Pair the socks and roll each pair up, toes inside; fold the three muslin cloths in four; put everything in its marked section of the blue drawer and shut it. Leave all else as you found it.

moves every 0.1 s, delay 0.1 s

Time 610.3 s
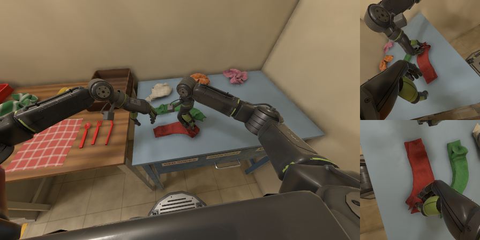C552 R516629338553574459442567546005t516540623i521560626m503560626r487560622l471562610e572584313 L461614335499600500404499471044t515483624i521424626m504424625r487424622l472421609e387565276 E492552

R497497502t499486501i500509500m501508499r501507499l501507499
R498497502t500496500i500503500m500504500
R498497502
R497497502
R497498501i500499500
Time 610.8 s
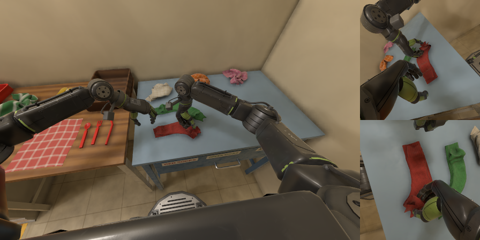C552 R514628339553574459442567546032t515523624i521571625m504570625r488570621l472572609e570583313 L461614335499600500404499471044t515483624i521424626m504424625r487424622l472421609e387565276 E492552

R497498501
R498498502
R499498501
hold
hold
hold
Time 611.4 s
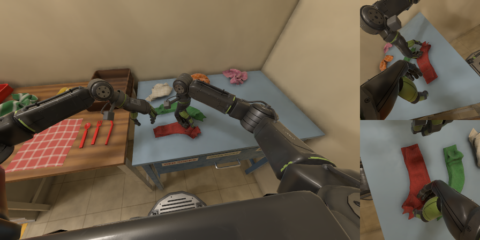C552 R513628340553574459442567546032t515523624i521570625m504570625r488570621l472572609e568583314 L461614335500600500404499471044t515483624i521424626m504424625r487424622l472421609e387565276 E492552

hold
R501496499501500501500
R501494499
R501491499502500503500
R502488498504500505500
R505486496505501507500
R506486495506501508500
